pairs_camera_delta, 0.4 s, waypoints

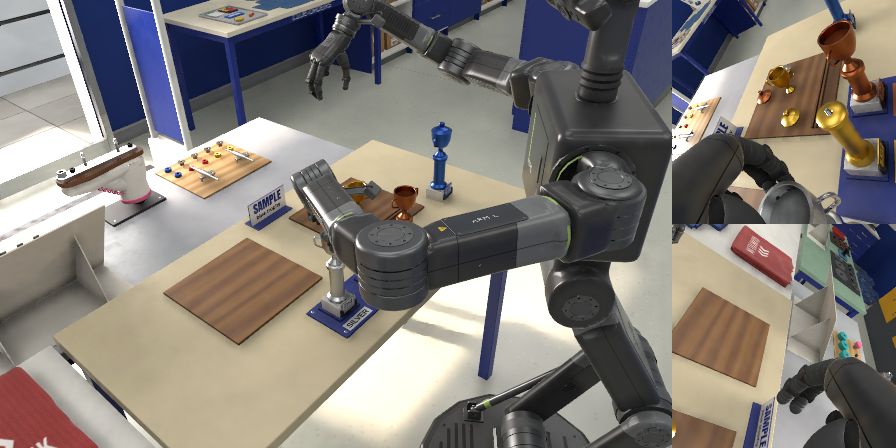R -11 -342 1446, 5 81 58, -81 38 -45, 69, tips 15 5 124, 23 89 126, 7 88 126, -10 40 66, -21 39 60. L -5 28 1203, 5 81 58, -6 58 -81, 46, tips 16 -15 124, 24 -77 125, 6 -77 125, -10 -41 57, -22 -41 52. Base. Camera 926, -6 -82 -58

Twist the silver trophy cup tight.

R: position x=+0 y=-2 z=-1 rotation rx=+0.0 ry=-0.1 rz=+0.1 grip=+1 thumb thumb_x=+0 thumb_y=+0 thumb_z=+0 index index_x=+0 index_y=+0 index_z=+0 middle middle_x=+0 middle_y=+0 middle_z=+0 ring ring_x=+0 ring_y=+0 ring_z=+0 little little_x=+0 little_y=+0 little_z=+0 | L: position x=+0 y=+2 z=+0 rotation rx=+2.1 ry=+39.1 rz=+27.3 grip=-15 thumb thumb_x=+1 thumb_y=-21 thumb_z=-4 index index_x=-1 index_y=+12 index_z=-2 middle middle_x=+0 middle_y=+12 middle_z=-3 ring ring_x=+0 ring_y=+0 ring_z=+0 little little_x=+0 little_y=-1 little_z=-1 | base forward=+0 left=+0 turn_left=+0.0
